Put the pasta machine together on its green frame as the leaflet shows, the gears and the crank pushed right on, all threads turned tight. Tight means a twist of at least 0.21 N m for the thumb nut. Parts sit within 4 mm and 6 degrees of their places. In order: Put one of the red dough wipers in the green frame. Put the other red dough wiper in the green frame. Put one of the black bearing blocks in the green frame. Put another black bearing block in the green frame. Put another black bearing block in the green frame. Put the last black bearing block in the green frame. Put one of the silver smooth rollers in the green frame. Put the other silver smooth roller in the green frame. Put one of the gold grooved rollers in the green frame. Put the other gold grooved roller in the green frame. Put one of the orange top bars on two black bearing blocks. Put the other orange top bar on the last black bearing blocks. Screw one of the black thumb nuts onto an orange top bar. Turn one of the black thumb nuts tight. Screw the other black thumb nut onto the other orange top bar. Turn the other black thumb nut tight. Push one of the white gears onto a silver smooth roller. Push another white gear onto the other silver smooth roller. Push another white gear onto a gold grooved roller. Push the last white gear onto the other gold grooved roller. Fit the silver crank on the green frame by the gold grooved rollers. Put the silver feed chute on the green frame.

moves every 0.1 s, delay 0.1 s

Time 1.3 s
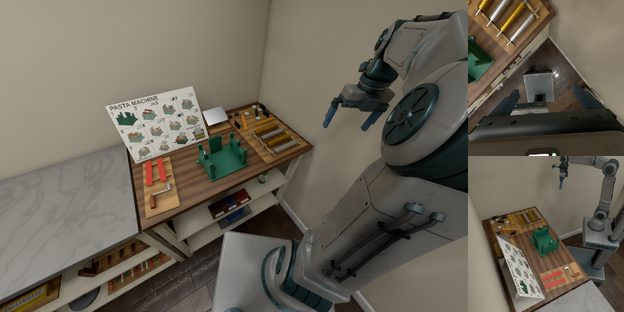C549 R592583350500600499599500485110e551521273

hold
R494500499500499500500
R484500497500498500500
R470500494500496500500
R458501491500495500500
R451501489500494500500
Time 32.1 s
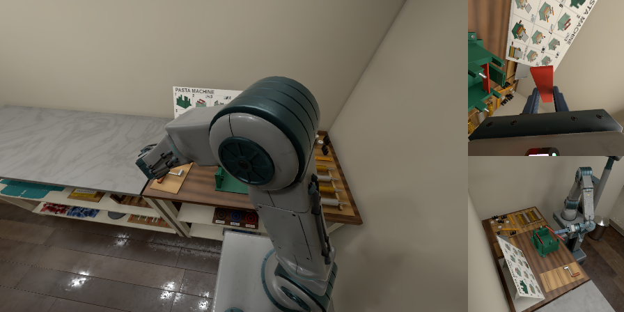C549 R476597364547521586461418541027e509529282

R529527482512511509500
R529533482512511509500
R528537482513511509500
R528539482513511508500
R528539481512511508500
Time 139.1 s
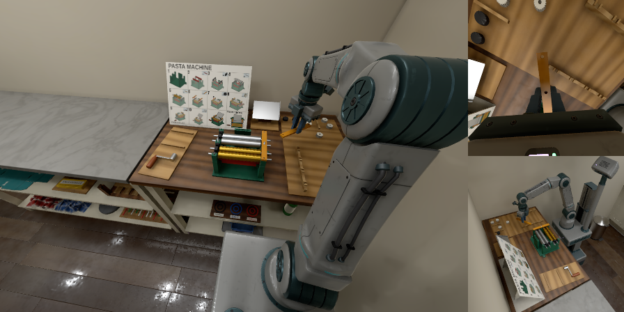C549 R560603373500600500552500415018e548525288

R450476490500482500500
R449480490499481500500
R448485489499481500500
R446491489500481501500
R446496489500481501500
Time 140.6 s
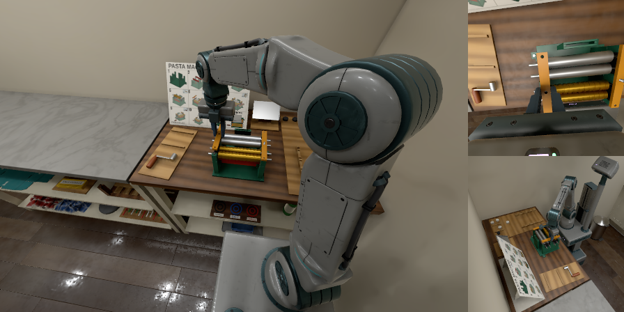C549 R487598358500600500599500485018e534524286

hold
R500500500
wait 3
R500503500
R500506500
R500506500
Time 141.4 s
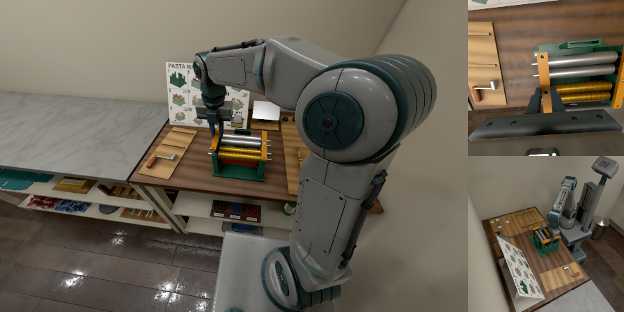C549 R486599358500600500599500486018e534525286

R500504500
R500504500
R500505500
hold
hold
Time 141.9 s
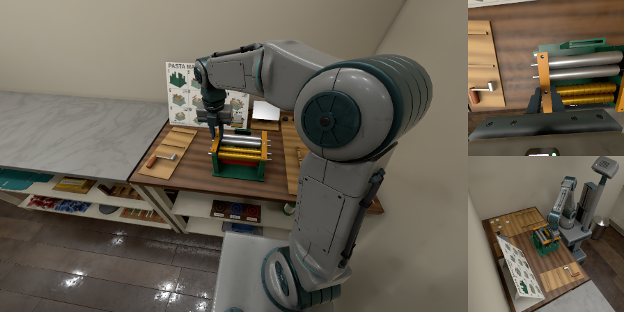C549 R486601358500600500599500486018e534525287

hold
R501505500
R500509500
R500509500
R500505500
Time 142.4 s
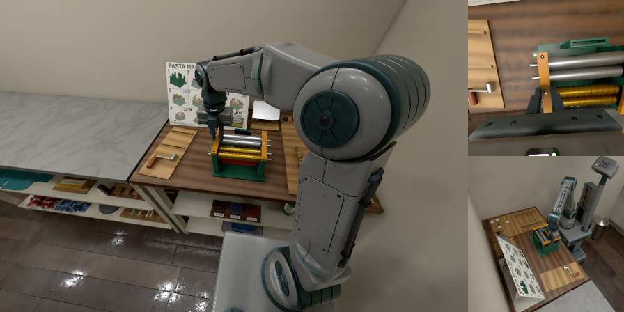C549 R486604358500600500599500486018e534525287

hold
hold
R500501500
hold
hold
R500501500500500500511
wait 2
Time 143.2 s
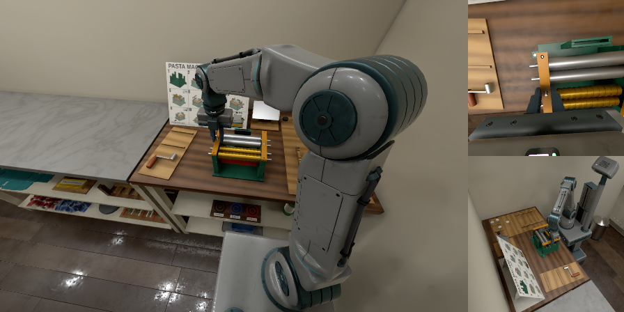C549 R486605358500600500599500486029e534525288

hold
hold
hold
R501490500
R503481501500499500500
R511475509500495500500
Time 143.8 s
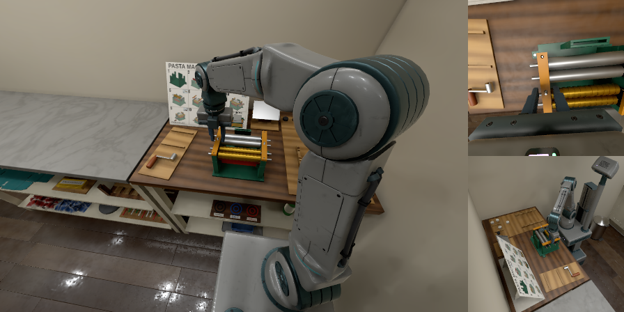C549 R487603358500600500599500486029e534525287

R521474518500491500500
R531476526500488500500
R537480529500486500515
R541488533500485500500
R542494535500484500500
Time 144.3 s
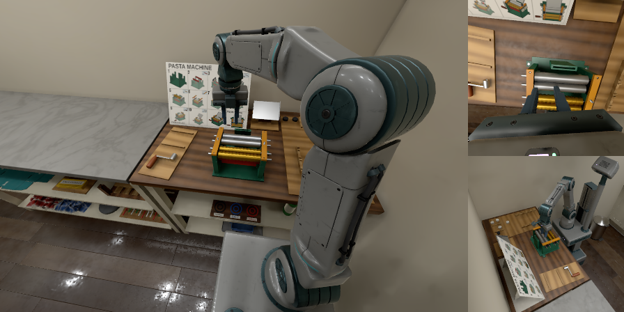C549 R501590370500600500600500506044e537526289

R542500535500484500500
R542503534500484500500
R543505534500484499500e516512526
R543506534500484499500
R542506535501484500500
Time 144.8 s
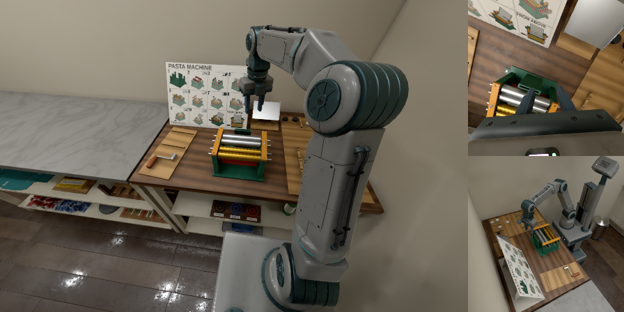C549 R523591388500600499594500535044e543531302

R541506535501484500500
R542506534500484500500
R542506534500484500500
R542507534501484500500
R541510534501484499500
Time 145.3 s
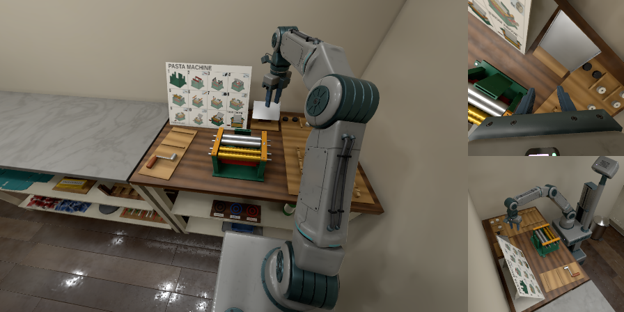C549 R548595408499600499577501563044e554545321

R539517533500485499500
R538524531500485500500
R534531528500485500500
R530536524501486500500
R523540520501488499500
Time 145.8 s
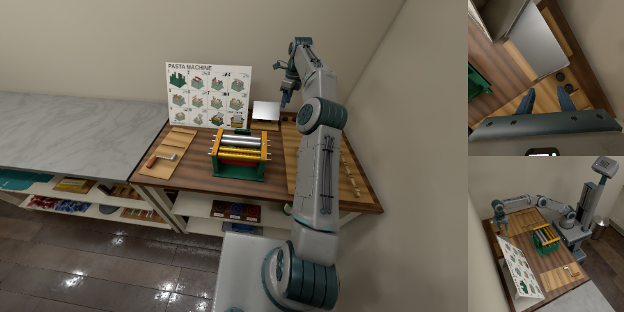C549 R567609424499600499557501582044e560568338

R518538515500491499500
R512530510500494500500
R507521507500496500500
R504511503501497500500
R502506502
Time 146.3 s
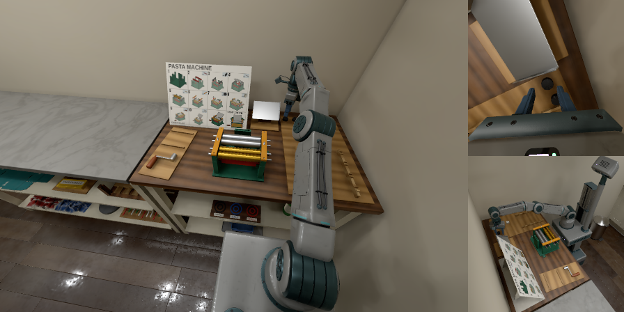C549 R573623429500600499547501588044e562578343

hold
R500500500
hold
hold
hold
R499509501
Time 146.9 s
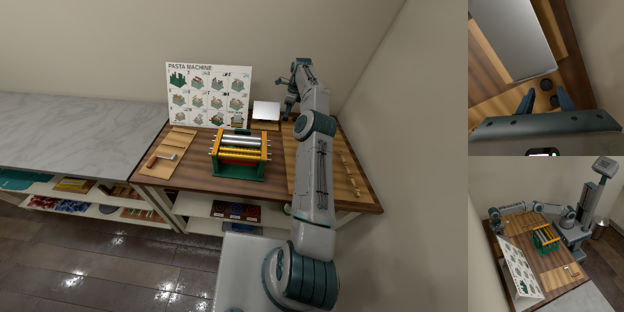C549 R573624429500600500547500588044e563577343

R499517501
R500519500
R500515500
R500511500
R500507500
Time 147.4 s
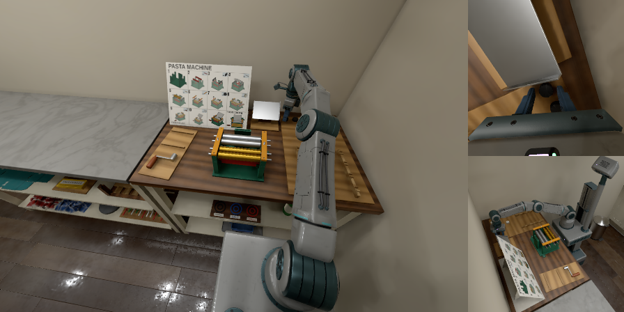C549 R573631429500600500547500588044e564576342

hold
R500500500
R500500500500500500460
R500500500500500500460
R500500500500500500472
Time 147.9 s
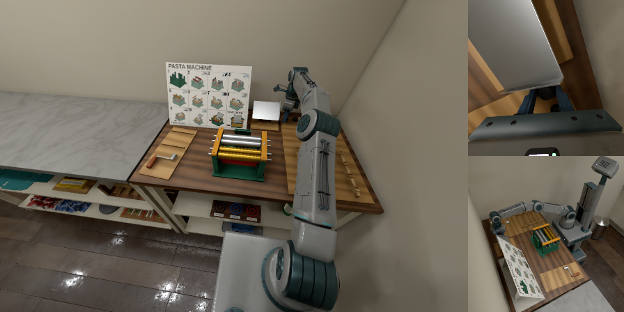C549 R573632429500600500547500588028e564576342

hold
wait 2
R500489500500499500500
R500478499500497500500
R496466493500493500500
R491462485500490500500
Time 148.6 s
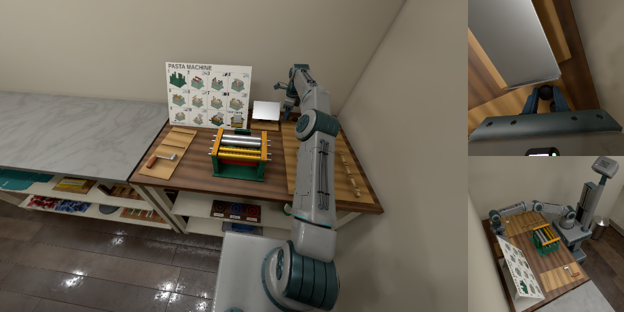C549 R573628429500600500545500589028e564576342

R485465473500487500500
R481474464500485500500
R478480458500485500500
R475483455500484500500e502453456
R474484453499484500500
